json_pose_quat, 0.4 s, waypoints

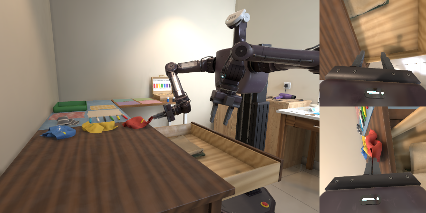R 548 -176 185, 89 -32 -31, -29 10 -95, 2. L 443 296 263, 17 -14 -98, -92 34 -21, 49. Base. Camera 957 872 451, -38 -91 -17, -92 39 0
{"right": {"position": [0.548, -0.176, 0.185], "rotation": [0.336, -0.467, 0.661, -0.481], "gripper": 0.002}, "left": {"position": [0.443, 0.296, 0.263], "rotation": [0.032, -0.563, 0.819, -0.107], "gripper": 0.049}, "base": [0.000, 0.000, 0.000]}

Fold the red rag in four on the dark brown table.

{"right": {"position": [0.548, -0.176, 0.213], "rotation": [0.338, -0.466, 0.661, -0.482], "gripper": 0.000}, "left": {"position": [0.443, 0.297, 0.292], "rotation": [0.031, -0.563, 0.819, -0.106]}}
